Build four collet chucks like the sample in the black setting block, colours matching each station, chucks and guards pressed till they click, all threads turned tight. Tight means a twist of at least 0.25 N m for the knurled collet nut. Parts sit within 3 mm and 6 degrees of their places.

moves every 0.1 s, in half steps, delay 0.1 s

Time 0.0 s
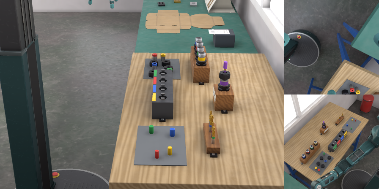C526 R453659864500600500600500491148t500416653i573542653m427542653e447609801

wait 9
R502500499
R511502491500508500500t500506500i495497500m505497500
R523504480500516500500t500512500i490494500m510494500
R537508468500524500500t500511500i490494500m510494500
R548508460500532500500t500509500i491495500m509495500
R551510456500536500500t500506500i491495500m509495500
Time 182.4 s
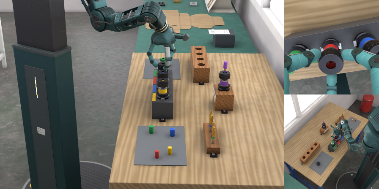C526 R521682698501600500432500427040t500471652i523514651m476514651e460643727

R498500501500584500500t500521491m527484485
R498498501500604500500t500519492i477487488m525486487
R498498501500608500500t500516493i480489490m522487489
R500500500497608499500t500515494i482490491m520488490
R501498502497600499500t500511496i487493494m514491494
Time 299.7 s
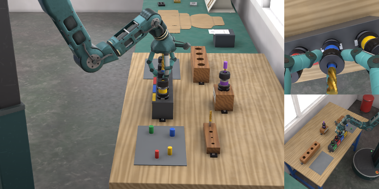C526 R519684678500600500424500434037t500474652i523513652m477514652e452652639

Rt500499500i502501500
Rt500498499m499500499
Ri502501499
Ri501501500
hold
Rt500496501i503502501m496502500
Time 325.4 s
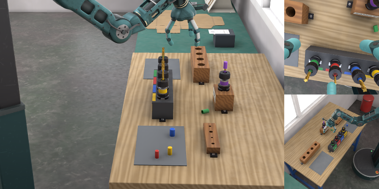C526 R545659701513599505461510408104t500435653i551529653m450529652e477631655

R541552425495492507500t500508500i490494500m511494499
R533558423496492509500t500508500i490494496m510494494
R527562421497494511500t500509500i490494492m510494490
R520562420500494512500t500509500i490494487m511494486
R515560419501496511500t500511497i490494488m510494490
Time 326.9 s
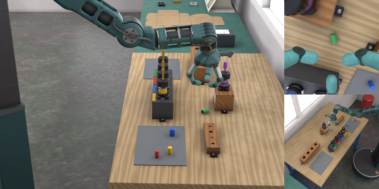C526 R558688659498600507470506405040t500469638i523513636m477513636e489626630

Rt500505498i497498499m503498499
R500508500t500502500i500500501m500500501e498512501
R500524500i501500500m499500500e498526501
R500540500e500538500
R501550502e500542500
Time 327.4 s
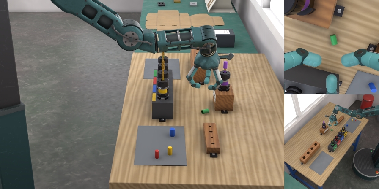C526 R558692658498600507470506405036t500473636i523513636m477513637e489629630

R501552502e500544500
R500548500e500544500
R500544500e499544498
R500540500e497546499
R500530500e497544499
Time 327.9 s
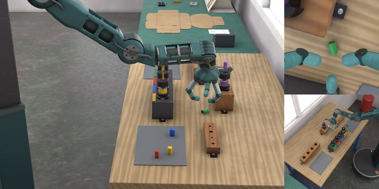C526 R558705659498600507470506405037t500473637i523513636m477513636e489641631

hold
R500502500
hold
hold
hold
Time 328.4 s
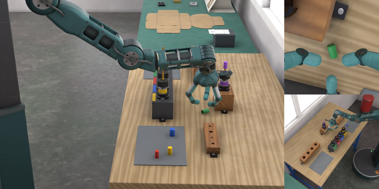C526 R558708659498600507470506405037t500473637i523513636m477513636e489646631

R500508500
R501516502
R501524502
R499532503499500498500
R499534503
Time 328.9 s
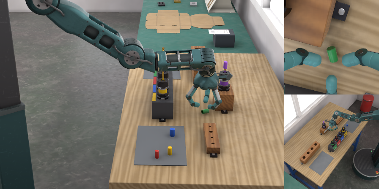C526 R559712659498600507470506405037t500473637i523513636m477513636e489645631

R499532503
R501524502
R500518500
hold
hold
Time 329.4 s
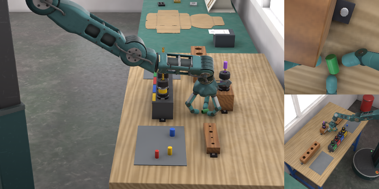C526 R558718659499600506470506405037t500473637i523513636m477513636e491643631

R500500500
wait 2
R500502500
hold
R498504501
Rt500503500i498499500m502499500
R498504501t500505500i496498501m504498500
hold
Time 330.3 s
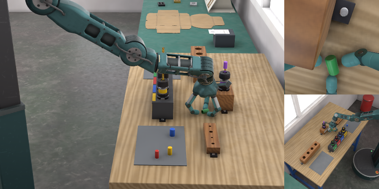C526 R558719659499600506469506405035t500475637i522513636m477513636e491643631

Rt500504500i497498501m504498500
Rt500503500i496498501m504498500
Rt500503500m504498500
Rt500503500i496498501m504498500
Rt500504500i496498501m504498500
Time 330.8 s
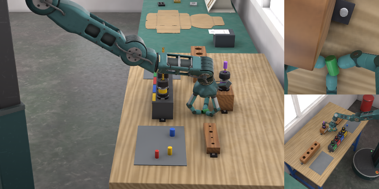C526 R559719659499600506470506405022t500481637i517510636m483510636e491643631

R498502501t500504500i496498501m504498500
Rt500499499i501501500m504498500
Rt500501499i499500500m501500500
Rt500505497i495497497m504498497
Rt500508495i490494494m508495493
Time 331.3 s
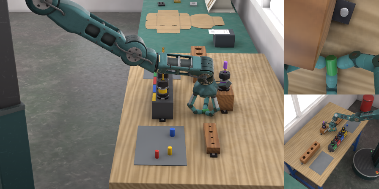C526 R559719659499600506470506405018t500482637i515509636m487508637e491643631

Rt500509494i488493492m511494491
Rm510494492
R500502500t500505497i494496497m506497496
hold
R500504500t500506497i493496497
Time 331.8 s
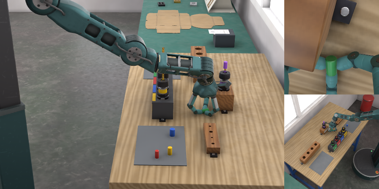C526 R558719659499600506470506405014t500483636i513508635m489507635e491643631

Rt500507496i492495496m507496495
R500502500t500508495i491495494m508495493
Ri490494494m509495493
hold
hold
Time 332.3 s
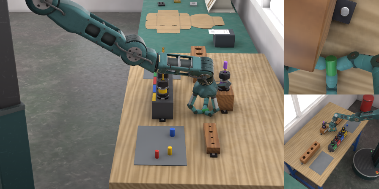C526 R558719659499600506470506405013t500484636i513508634m489507635e491642631

R500498500e500496500
R500484500e500482500
R500466500t500507496i492495496m507496495e500466500
R500454500t500505497i494496497m505497496e500456500
R498456501e502454499
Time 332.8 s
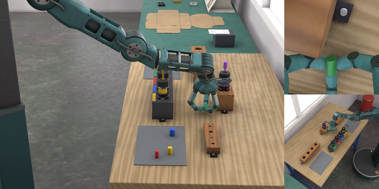C526 R558714659499600506470506405014t500484636i513508635m489507635e491639631

R498466501e502462499
R500482500m505496496e502480499
hold
hold
R499500498500506500500
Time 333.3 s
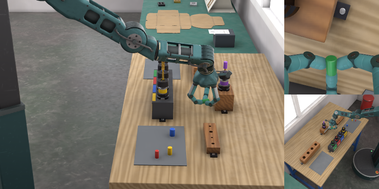C526 R558708659499600506470506405014t500483636i513508635m488507636e491631631

R494502494500514500500
R490504490498520501500
R490504485498526501500
R490506485497532499500
R487508484497534499500
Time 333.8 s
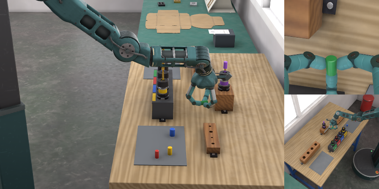C526 R556709657499600506453505412014t500483636i513508635m488507636e485639630

R487508484498534501500
R487508484498534501500
R487508484496534500500
R487508484496534500500
R488508486496534502500
